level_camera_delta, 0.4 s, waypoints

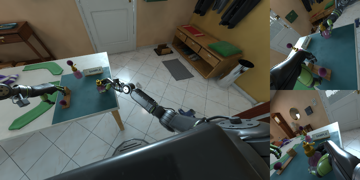R -245 526 395, -88 41 -24, -30 -7 95, 45, tips 15 15 124, 21 74 125, 5 76 125, -12 76 121, -28 71 109. L -457 482 285, 0 100 2, -47 2 -88, 54, tips 15 -12 124, 24 -81 125, 7 -81 125, -10 -40 66, -21 -40 59. Base. Camera 568, 0 81 58, 100 0 0

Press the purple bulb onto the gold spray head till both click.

R500500500499500500486t501538489i499482495m500487496r501495499l500500500 L500511496500500500501t500500500i500500500m500500500r500500500l500500500 B500500500
